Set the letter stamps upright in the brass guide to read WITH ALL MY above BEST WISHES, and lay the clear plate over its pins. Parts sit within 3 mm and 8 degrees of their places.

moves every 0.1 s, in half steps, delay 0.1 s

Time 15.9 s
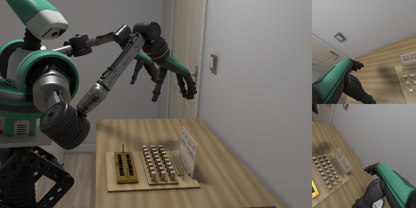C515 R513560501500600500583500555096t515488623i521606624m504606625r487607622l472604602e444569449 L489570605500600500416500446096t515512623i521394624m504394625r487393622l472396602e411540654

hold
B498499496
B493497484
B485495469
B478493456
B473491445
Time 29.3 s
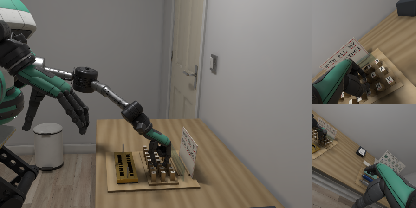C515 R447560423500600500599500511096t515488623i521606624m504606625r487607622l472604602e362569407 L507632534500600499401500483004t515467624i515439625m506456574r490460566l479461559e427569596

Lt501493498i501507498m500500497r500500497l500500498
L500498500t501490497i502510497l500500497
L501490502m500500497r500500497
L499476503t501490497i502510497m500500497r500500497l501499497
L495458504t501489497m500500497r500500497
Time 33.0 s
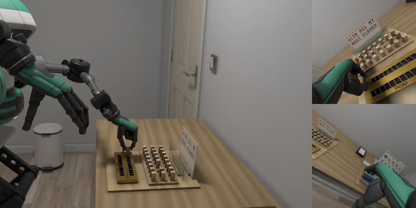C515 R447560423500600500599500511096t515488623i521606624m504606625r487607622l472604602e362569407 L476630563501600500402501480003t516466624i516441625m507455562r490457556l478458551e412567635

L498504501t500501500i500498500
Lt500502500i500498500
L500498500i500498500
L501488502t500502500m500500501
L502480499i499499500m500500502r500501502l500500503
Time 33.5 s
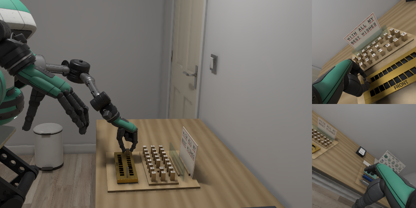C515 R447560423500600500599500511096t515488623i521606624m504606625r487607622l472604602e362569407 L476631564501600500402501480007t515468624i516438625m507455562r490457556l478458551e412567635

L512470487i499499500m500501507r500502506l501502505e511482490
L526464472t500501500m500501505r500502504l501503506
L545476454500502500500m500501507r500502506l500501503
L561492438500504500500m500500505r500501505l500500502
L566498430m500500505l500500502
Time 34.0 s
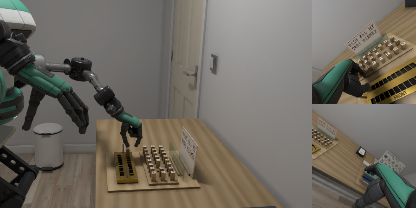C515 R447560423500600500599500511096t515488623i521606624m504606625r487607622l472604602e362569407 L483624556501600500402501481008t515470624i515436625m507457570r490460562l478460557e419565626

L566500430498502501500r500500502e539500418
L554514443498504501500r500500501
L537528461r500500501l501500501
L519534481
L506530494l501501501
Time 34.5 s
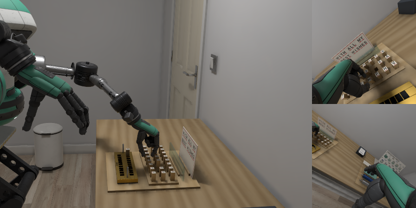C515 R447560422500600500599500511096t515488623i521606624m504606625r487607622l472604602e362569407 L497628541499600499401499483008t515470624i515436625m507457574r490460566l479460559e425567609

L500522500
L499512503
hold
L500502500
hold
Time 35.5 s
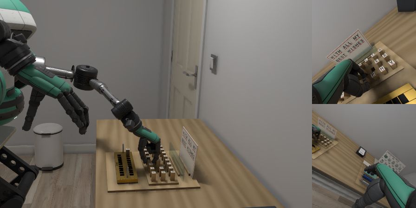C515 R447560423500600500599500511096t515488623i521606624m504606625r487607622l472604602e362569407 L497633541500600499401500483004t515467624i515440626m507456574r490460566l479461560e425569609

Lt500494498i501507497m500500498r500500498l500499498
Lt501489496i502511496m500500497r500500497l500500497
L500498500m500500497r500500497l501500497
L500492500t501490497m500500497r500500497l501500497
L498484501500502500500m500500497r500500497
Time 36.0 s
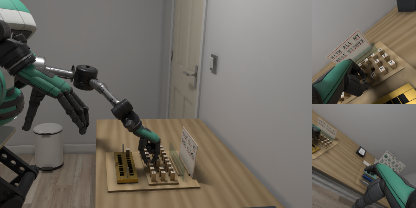C515 R447560423500600500599500511096t515488623i521606624m504606625r487607622l472604602e362569407 L497632541500600499401500483002t515466624i516441625m507456571r490460563l479461557e425569609

L497472503500512500500m500500497r500500497l500500498
L493464505500522500500m500500497r500500497l500500498
L487466507500530500500
L485476512500534500500m500500497r500499497l500499498e487482541
L483488512500536500500e485484541
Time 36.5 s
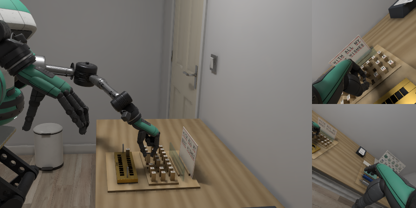C515 R447560422500600500599500511096t515488623i521606624m504606625r487607622l472604602e362569407 L495625542500600499400500502002t515466624i516441625m507456567r490460559l479461553e423565617

L481496513500536500500m500500497l500499498
L481500513500538500500
L481498513497538499500m500499498r499499499l500499499
L481500513498536501500
L481500513500536500500
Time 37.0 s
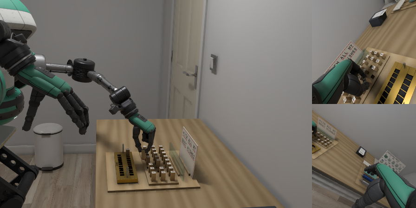C515 R447560422500600500599500511096t515488623i521606624m504606625r487607622l472604602e362569407 L491624546501600499407501536002t515466624i516441625m507455563r490459557l478459551e418564627

L481498513500538500500i501509497r500498499l500499500
L483500512500536500500
L483500512500536500500e488494519
L481500513500538500500e488494519
L481498513498538501500
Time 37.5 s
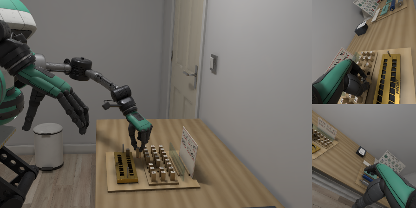C515 R447560423500600500599500511096t515488623i521606624m504606625r487607622l472604602e362569407 L486624549501600499425502566002t515466624i516441625m507455563r490457556l478458551e414563633

L481500513498536501500
L484500514500536500500
L481500513500538500500
L481500513500538500500
L481506513500538500500
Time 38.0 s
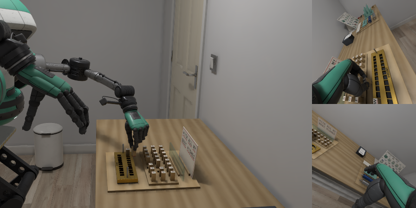C515 R447560423500600500599500511096t515488623i521606624m504606625r487607622l472604602e362569407 L481624553501600498452502588002t515466624i516441625m507455563r490457556l478458551e412566636

L485508512499536498500
L486510509500534500500
L492506507500526500500
L494504502500516500500
L498504501500508500500
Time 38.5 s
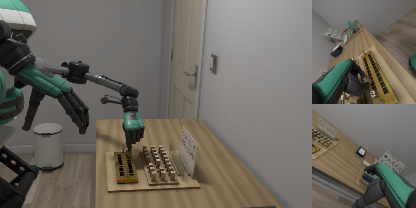C515 R447560423500600500599500511096t515488623i521606624m504606625r487607622l472604602e362569407 L477626555501600497479503598002t515466624i516441625m507455563r490457556l478458551e411569635

hold
hold
hold
L496506501504500501500e504490499
L494510502509500501500
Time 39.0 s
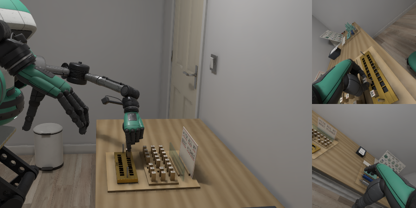C515 R447560423500600500599500511096t515488623i521606624m504606625r487607622l472604602e362569407 L477627555501600499482501598002t515466624i516441625m507455563r490457556l478458551e412569635

L498506501t502490497
L499504498
L500504500
L498506501
L498508501
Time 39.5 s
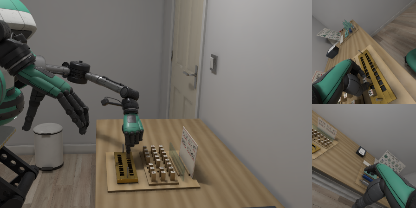C515 R447560423500600500599500511096t515488623i521606624m504606625r487607622l472604602e362569407 L476629555500600501482499598002t516466624i516441625m507455563r490457556l478458551e412569634

L500510500
hold
L500502500
L500500500
hold
L500500500
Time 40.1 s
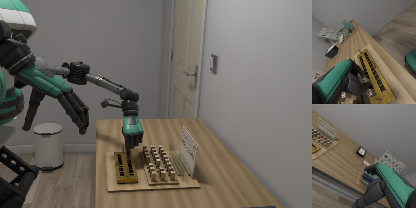C515 R447560423500600500599500511096t515488623i521606624m504606625r487607622l472604602e362569407 L476630555500600501482499598002t516466624i516441625m507455563r490457556l478458551e412569634

hold
L500500500t501492498i501507498
L500504500t500497499i500502499
L500508500t500501500i500499500
L500508500t500502500i500499500
Lt500502500i500499500
Lt500502500i500498500
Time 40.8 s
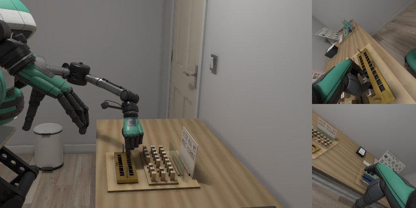C515 R447560423500600500599500511096t515488623i521606624m504606625r487607622l472604602e362569407 L476632555500600501482499598005t515468624i516440625m507455563r490457556l478458551e412570634

L498498501
L498492501i499498500m500500502r500501502l500501501
L501486502500498500500t500502500i499498500m500503504r500503503l501502505
L506480500500488500500m499500505r500502506l500501503
L511476500500478500500i500498500m499500504r500501504l501502505
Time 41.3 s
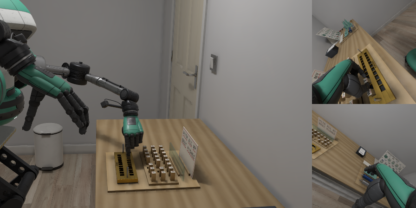C515 R447560423500600500599500511096t515488623i521606624m504606625r487607622l472604602e362569407 L477629555500600501478499598009t515470624i515436625m507457566r490460559l478460554e412569634

L518482502500470500500m499498505l501501504
L525492506500466500500m500500506r500500502
L530498506498464501500r500500502
L531500504497462499500m500501503r500500502l500500502e504486499
L531500504499462498500r500500502
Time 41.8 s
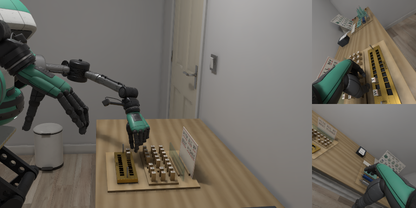C515 R447560423500600500599500511096t515488623i521606624m504606625r487607622l472604602e362569407 L484627557500600500448499586010t515471624i515435625m506456573r490460564l479461559e412566635

L531498504501464497500m500500501r500500502
L529500505500464500500r500500502
L529498505500462500500
L532498506499462498500
L531500504499464498500
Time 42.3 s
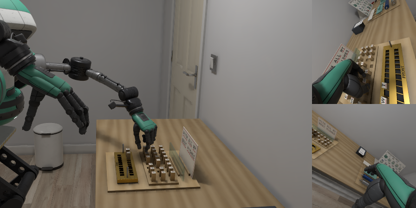C515 R447560423500600500599500511096t515488623i521606624m504606625r487607622l472604602e362569407 L492627558500600500422500562010t515471624i515435625m506457574r490460566l479461560e414564633

L529500505500464500500
L529498505500462500500
L531498504500462500500e514492478
L531500504499464498500e517492475
L532498506499464498500
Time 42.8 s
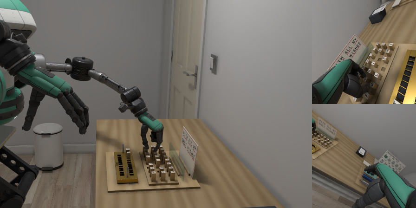C515 R447560423500600500599500511096t515488623i521606624m504606625r487607622l472604602e362569407 L501627559500600499405500532010t515471624i515435625m506457574r490460566l479461560e418562627

L529500505500462500500
L529500505500462500500
L529502505500464500500
L529502503500464500500
L524502502501466497500
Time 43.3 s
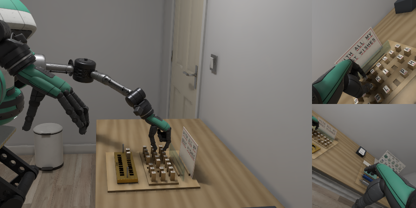C515 R447560423500600500599500511096t515488623i521606624m504606625r487607622l472604602e362569407 L509627560499600499400499497010t515471624i515435625m506457574r490460566l479461560e423564619

L516502503501474497500
L507502502500484500500
hold
hold
hold
L503506501500496500500
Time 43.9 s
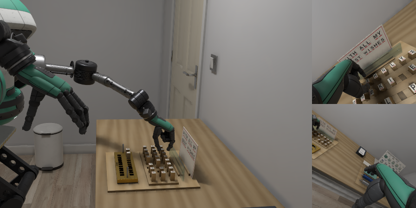C515 R447560423500600500599500511096t515488623i521606624m504606625r487607622l472604602e362569407 L511628561500600499401500484010t515471624i515435625m506457574r490460566l479461560e424564615

L505514502500494500500
L503520501500496500500
L502518499
L500512500
L500508500
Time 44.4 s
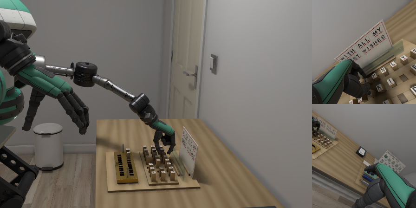C515 R447560423500600500599500511096t515488623i521606624m504606625r487607622l472604602e362569407 L512632561500600499402500481010t515471624i515435625m506457574r490460566l479461560e424567613

hold
hold
hold
L498500501t500497500i500504500
hold
Li500504500
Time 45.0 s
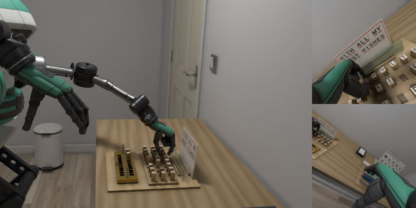C515 R447560423500600500599500511096t515488623i521606624m504606625r487607622l472604602e362569407 L512633561500600499402500481008t515469624i515436625m506457574r490460566l479461560e424567613

Lt500497500i501504500
Li500503500
Lt500499500i500501500
Lt500498499i500503499m500500499r500500499l500500499
Lt500493498i501508497m500500497r500500497l500500497
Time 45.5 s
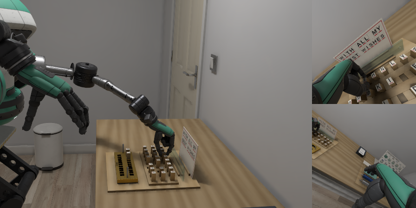C515 R447560423500600500599500511096t515488623i521606624m504606625r487607622l472604602e362569407 L512633561500600499402500481004t515467624i516440625m506456574r490460566l479461560e424567613

Lt501491497i502510496l501500497
Lm500500497r500500497
Lt501490497m500500497r500500497l501499498
Li501508498m500500497l501500498
Lm500500497r500500497l500500498
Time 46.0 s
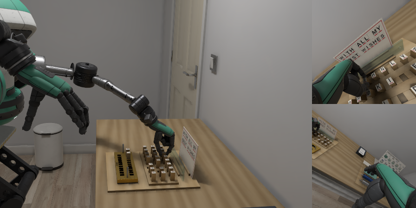C515 R447560423500600500599500511096t515488623i521606624m504606625r487607622l472604602e362569407 L512633561500600499402500481002t515466623i517442624m506456570r490460562l479460556e424567613

Lm500500497l500500498
L500492500i501509497m500500497r500499497l500500498
L498478501e503484503
L491458499m500500497r500499498l500499498e501472510
L480434498
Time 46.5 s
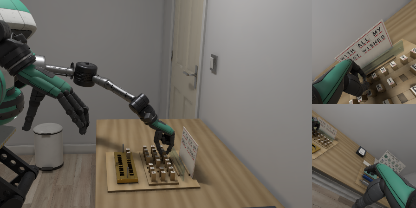C515 R447560423499600500599501511096t515488623i521606624m504606625r487607622l472604602e362569407 L512630561500600499402500481002t515466623i516442625m507456566r490459558l479460553e424564615

L463428498
L442440499m500499499r499499499l500499499
L430460499
L425482499e480486541
L425496497e482490534
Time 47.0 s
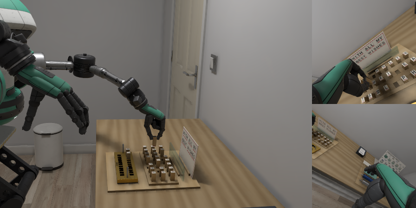C515 R447560423500600500599500511096t515488623i521606624m504606625r487607622l472604602e362569407 L498615560501600499402501481002t515466623i516442625m507455563r490458556l478458551e420557626

L422500496e483494529
L427506496
L434520498503500501500
L449534499
L470542500
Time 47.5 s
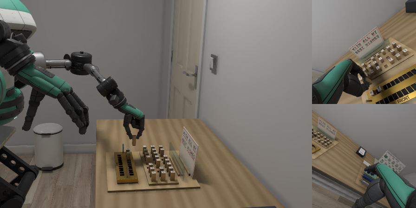C515 R447560423500600500599500511096t515488623i521606624m504606625r487607622l472604602e362569407 L479618559501600500402501481002t515466623i516442625m507455563r490458556l478458551e415559632

L487542500
L496532499
L499522498
L500512500
L498506501
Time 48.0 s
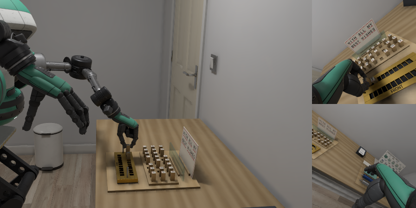C515 R447560423500600500599500511096t515488623i521606624m504606625r487607622l472604602e362569407 L476626559501600500402500481002t515466623i516442625m507455563r490458556l478458551e415562632

hold
L500500500
hold
hold
L500502500501500496500
L500506500500500494500e500496500
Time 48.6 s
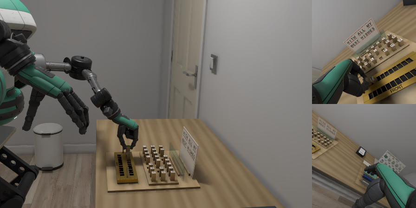C515 R447560423500600500599500511096t515488623i521606624m504606625r487607622l472604602e362569407 L476627559501600500402501481002t515466623i516442625m507455563r490458556l478458551e415563632

L498508501501500496500
L500506500
L500508500
L500508500
L500508500
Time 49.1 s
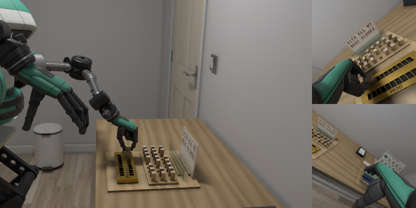C515 R447560422500600500599500511096t515488623i521606624m504606625r487607622l472604602e362569407 L476629559504600500402504481002t515466623i516442625m507455563r490458556l478458551e415563632

hold
hold
hold
L500504500t501495499i501505499
L500510500t500499500i500501500
Lt500501500i500499500
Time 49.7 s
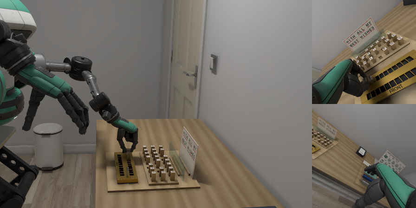C515 R447560422500600500599500511096t515488623i521606624m504606625r487607622l472604602e362569407 L476631559504600500402504481003t515466624i516441625m507455563r490458556l478458551e415564632

L500504500t500502500i500499500
L500500500t500502500i500498500
L498498501t500502500
L498490501i499498500m500500501
L500484500i499497500m500499503r500501504l500502504
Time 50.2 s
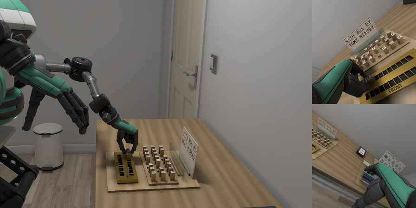C515 R447560423500600500599500511096t515488623i521606624m504606625r487607622l472604602e362569407 L476631559504600500402504481007t515469624i516439625m507455563r490458556l478458551e415564632

L506476498t500501500m500502507l500501503
L514474497t500502501i500498500m500501504r500501507l501502506
L538482493500502500500m500502505
L566494488499502503500m500501504r500501505l501501504
L585498483r500500502e530496451
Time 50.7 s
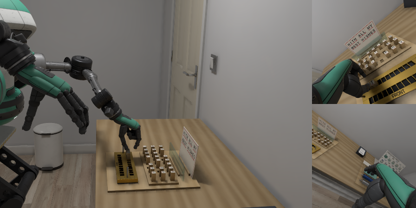C515 R447560423500600500599500511096t515488623i521606624m504606625r487607622l472604602e362569407 L482626558503600500402503482010t515471625i515435625m507457570r490459564l479461558e418563628

L597500481499502503500m500500502r500500502e533496442
L602498481m499499502e532502434
L598500483498502501500e528508429
L578510485
L554524490500500500500
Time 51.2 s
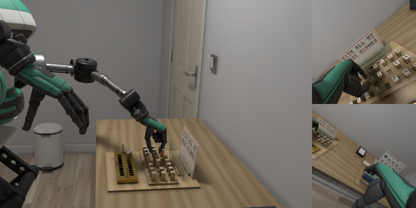C515 R447560422500600500599500511096t515488623i521606624m504606625r487607622l472604602e362569407 L508626553500600499401500483010t515472625i515435625m506457574r490460566l479461559e426563611

L528528494
L510524499
L501516502
L498508501
hold
